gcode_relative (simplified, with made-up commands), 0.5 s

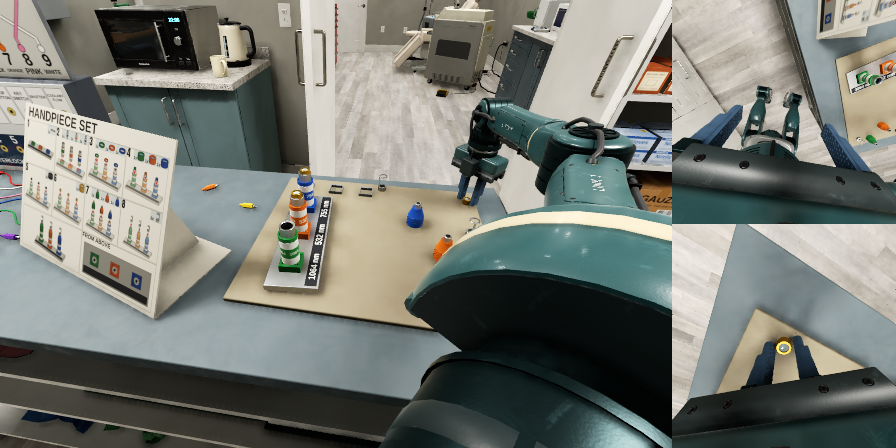R 292 -766 28, 0 0 -100, -97 24 0, 27. L 352 7 401, 0 0 -100, 0 -100 0, 110. Base. Head -47 38. Camera 88 -63 455, 54 -58 -62, -73 -68 0

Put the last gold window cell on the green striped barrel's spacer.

T1 G91 G1 X0.2 Y1.5 Z9.1 A0.0 B0.0 C0.5 S13.0
